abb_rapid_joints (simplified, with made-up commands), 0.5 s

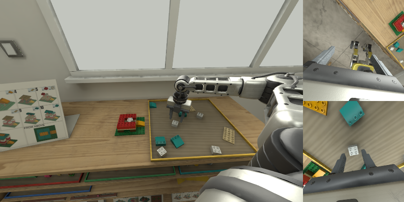R joints 84 79 -93 110 -95 82 -91, 379 -383 60, 0 0 -100, -85 -53 0, 48. L joints -12 141 44 101 144 -97 41, 338 221 397, 0 0 -100, 0 -100 0, 110. Torso joints 389. Base. Head -33 35. Camera 114 -48 459, 69 -45 -57, -54 -84 0
T_ROB_R: MoveAbsJ [83.8,79.3,-93.5,109.8,-94.5,81.5,-91.4], v10, fine, tool0;
T_ROB_R: g_MoveTo 48.2;
T_ROB_L: MoveAbsJ [-12.4,141.2,44.1,100.9,143.5,-97.1,41.0], v10, fine, tool0;
T_ROB_L: g_MoveTo 110.0;
Set_torso [388.6];
Set_base [0.0,0.0,0.0];
Set_head [-33.0,35.0];

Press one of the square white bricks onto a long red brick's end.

T_ROB_R: MoveAbsJ [80.6,78.4,-95.0,108.7,-96.6,77.4,-90.6], v60, fine, tool0;
